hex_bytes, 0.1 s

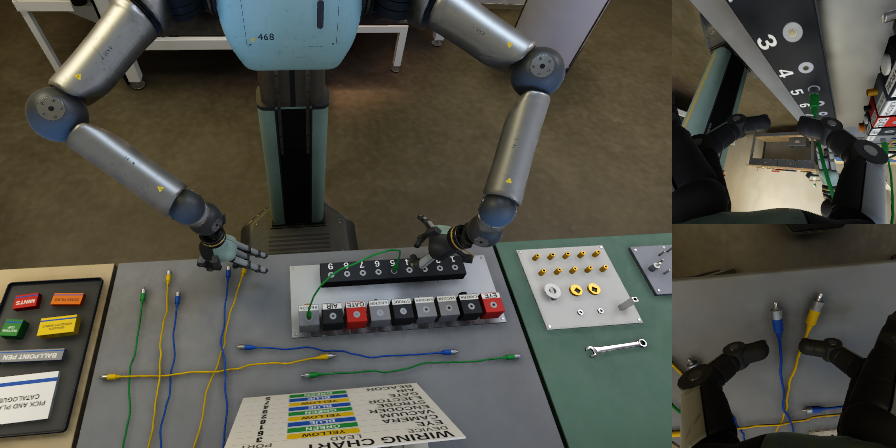R -244 1005 529, 6 100 -1, 99 -6 10, 28, tips 0 -24 129, 23 101 131, 0 22 131, -23 101 131. L 258 946 560, -50 84 23, -38 3 -92, 24, tips 0 22 129, 23 -102 129, 0 -20 130, -23 -102 129. Base. Camera 1049, 4 83 56, 100 -5 0

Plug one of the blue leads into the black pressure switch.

8457F2878800800800C888008008008008008008008008008008008007C475881878C7EE74FCEB800800800800800800800800800800800800800800800
